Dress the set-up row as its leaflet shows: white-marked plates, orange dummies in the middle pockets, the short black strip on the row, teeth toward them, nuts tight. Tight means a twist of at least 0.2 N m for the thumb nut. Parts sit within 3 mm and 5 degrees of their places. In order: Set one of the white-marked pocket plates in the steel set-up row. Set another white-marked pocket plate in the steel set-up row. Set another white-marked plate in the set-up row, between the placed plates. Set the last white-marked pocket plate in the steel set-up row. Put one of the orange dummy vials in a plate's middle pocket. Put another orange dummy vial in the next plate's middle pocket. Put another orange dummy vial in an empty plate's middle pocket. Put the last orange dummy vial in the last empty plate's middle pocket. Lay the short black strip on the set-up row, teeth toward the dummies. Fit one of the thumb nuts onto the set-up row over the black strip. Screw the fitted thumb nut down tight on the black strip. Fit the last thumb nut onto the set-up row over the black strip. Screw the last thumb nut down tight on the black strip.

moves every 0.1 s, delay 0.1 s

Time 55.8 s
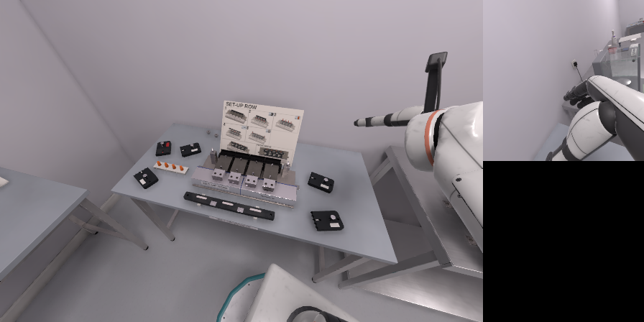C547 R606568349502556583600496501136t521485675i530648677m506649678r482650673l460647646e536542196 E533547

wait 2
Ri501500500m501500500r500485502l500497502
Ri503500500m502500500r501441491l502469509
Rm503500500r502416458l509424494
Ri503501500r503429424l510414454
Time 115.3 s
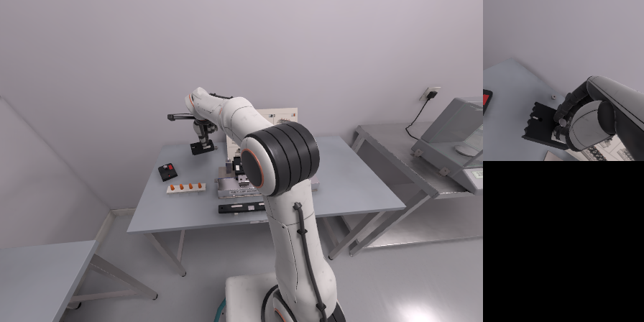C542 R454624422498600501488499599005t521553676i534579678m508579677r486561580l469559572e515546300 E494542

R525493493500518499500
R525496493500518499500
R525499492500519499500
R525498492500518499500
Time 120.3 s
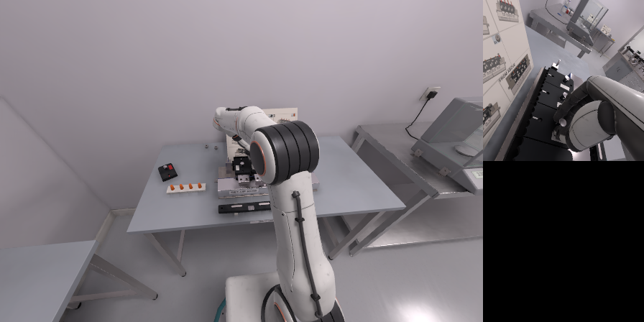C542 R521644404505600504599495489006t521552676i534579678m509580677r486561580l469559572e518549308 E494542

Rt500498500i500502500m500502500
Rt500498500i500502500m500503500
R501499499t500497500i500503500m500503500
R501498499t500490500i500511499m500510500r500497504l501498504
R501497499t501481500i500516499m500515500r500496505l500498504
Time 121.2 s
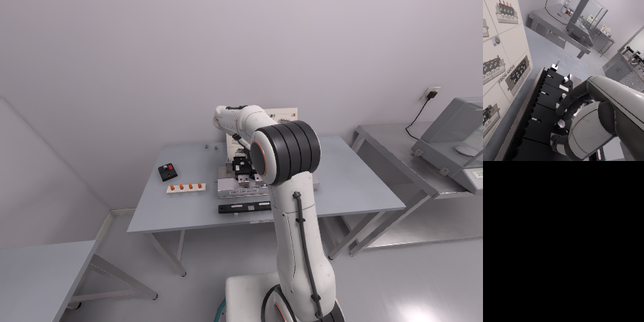C542 R521642404505600505599495489045t521532677i534598678m509598678r486557589l470556580e519548307 E494542

R501478499t500501500r500500503l500500503
R501482499r500500503
R501488499
R501492500r500500501l501500501
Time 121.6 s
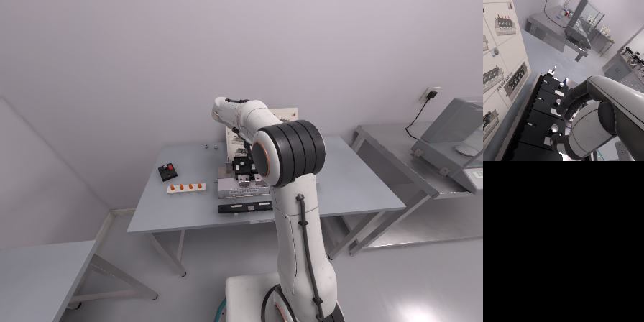C542 R521633404505600504599496489043t521534677i534599678m509599678r486557593l469556584e519547305 E494542

R501495499
hold
hold
hold
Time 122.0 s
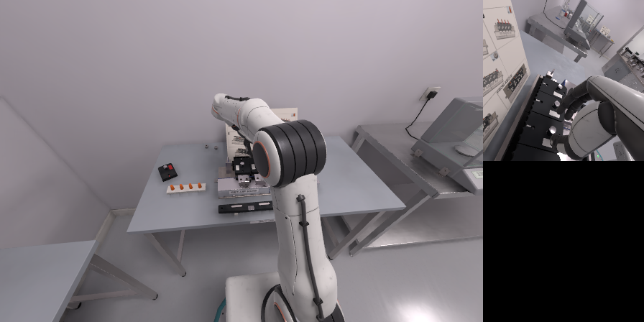C542 R521631404505600504599495489043t521534677i534599678m509599678r486557594l470556584e520547305 E494542

B501500500
B510500500
B523501500
B533502500
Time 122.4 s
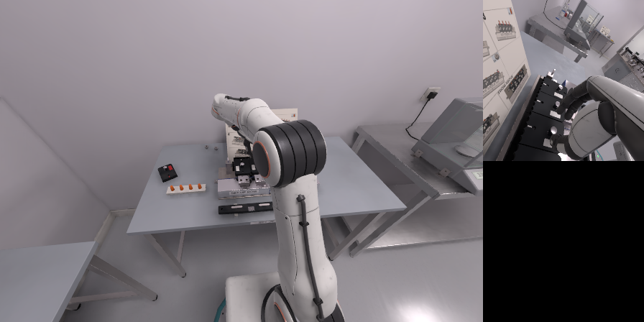C542 R521631405505600505599496489043t521534677i534599678m509599678r486557594l470556584e520547305 E494542

B532502500
B521501500
hold
hold
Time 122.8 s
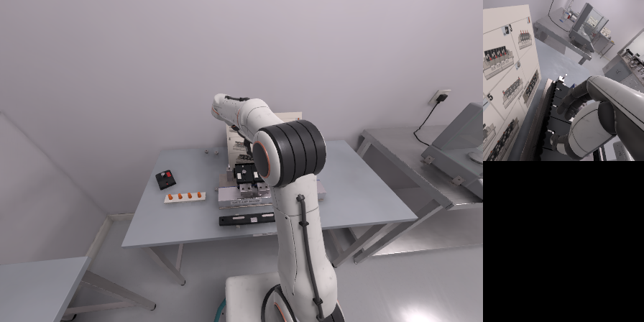C542 R521632404505600504599495489043t521534677i534599678m509599678r486557594l470556584e520547304 E494542

hold
hold
hold
hold
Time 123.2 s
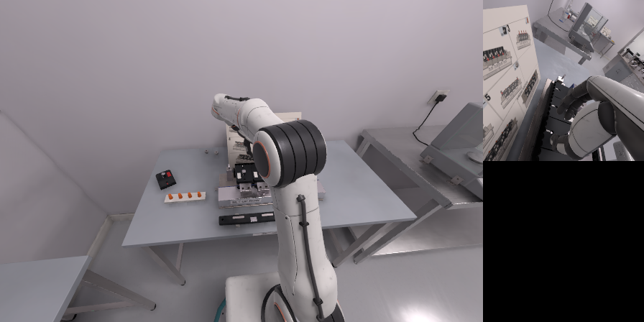C542 R521631404505600504599495489043t521534677i534599678m509599678r486557594l470556584e520547305 E494542

hold
hold
Re500504499
R501498499e501509498
Re501513498
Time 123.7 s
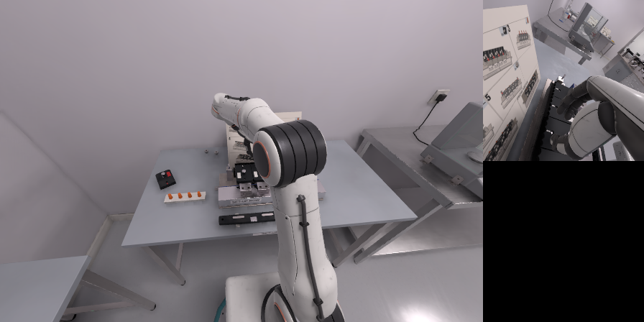C542 R521630404505600504599495489043t521534677i534599678m509599678r486557594l470556584e520546305 E494542

Re501515498
Re501516498
R501500499e500516499
Re500513499
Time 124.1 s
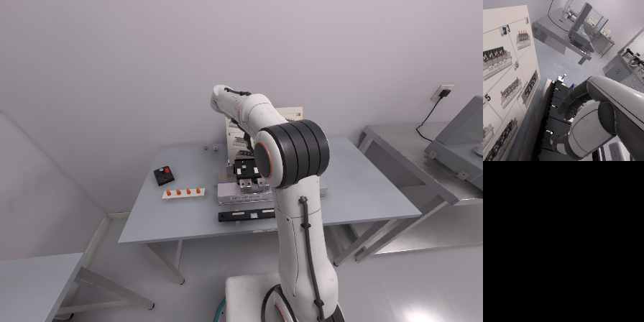C542 R521623404505600505599496489043t521534677i534599678m509599678r486557594l470556584e520545304 E494542

hold
hold
hold
hold
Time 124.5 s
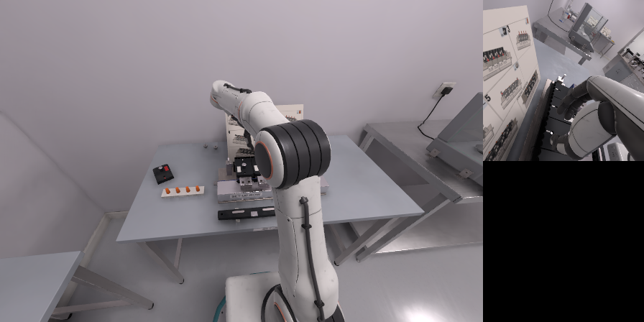C542 R521620404505600505599495489043t521534677i534599678m509599678r486557594l470556584e520546303 E494542

hold
hold
R497499497501498500500
R494500495502495500500
R489500492504491500500
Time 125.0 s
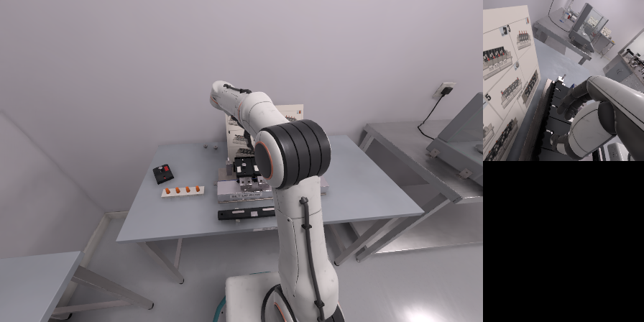C542 R520620404505600505599496490043t521534677i534599678m509599678r486557594l470556584e520546303 E494542

R484499490506488500500
R480498488508486500500
R478499486509484500500
R477499485509483501500
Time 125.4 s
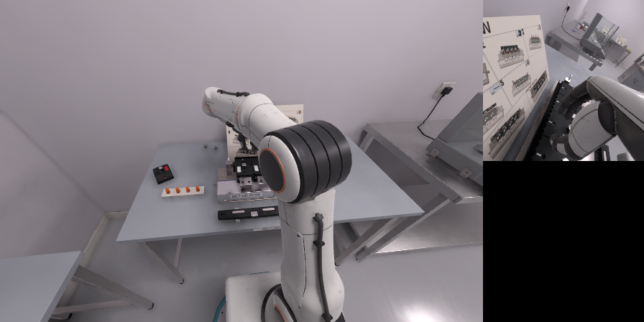C542 R514620401504599514600495507043t521534677i534599678m509599678r486557594l470556584e522541292 E494542

R477499485508482502500
R477499486507482503500
R477499486507482502500
R476499486505482501500
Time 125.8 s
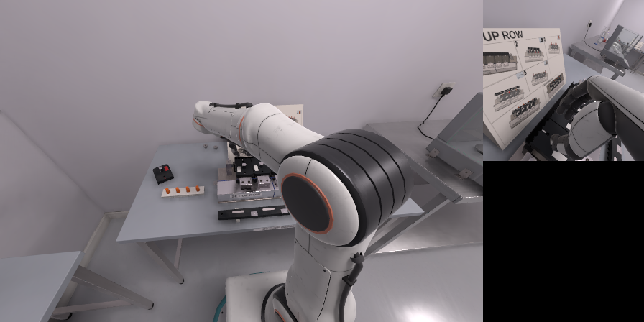C542 R503620396497596526594494533043t521534677i534599678m509599678r486557594l470556584e527536278 E494542

R476499486504482500500
R476499487502482499500
R475499487501482497500
R474500487501481497500
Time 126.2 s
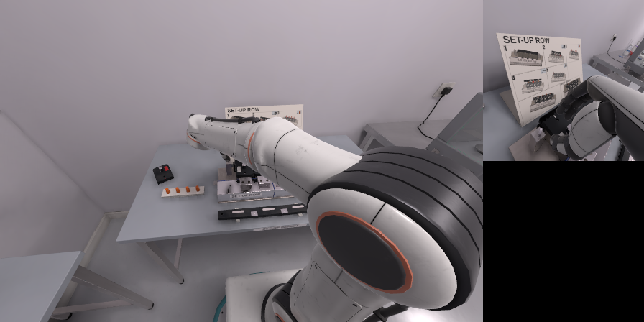C542 R491620391490595530582491557043t521534677i534599678m509599678r486557594l470556584e532535268 E494542

R475502488501482497500
R475504488499482497500
R476507489498482497500
R477510490497482497500
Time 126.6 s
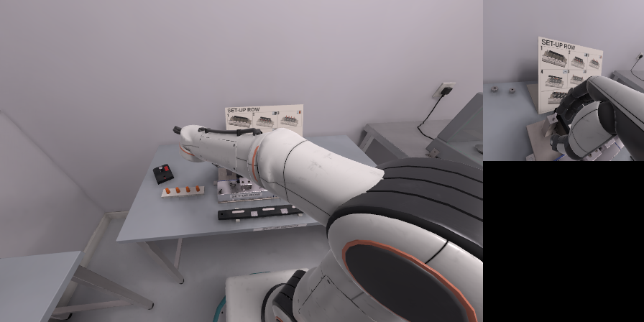C542 R479622385488595528562486577043t521534677i534599678m509599678r486557594l470556584e535534264 E494542

R478513490496483496500
R477514490496483495500
R477514490496483495500
R477515490496483495500
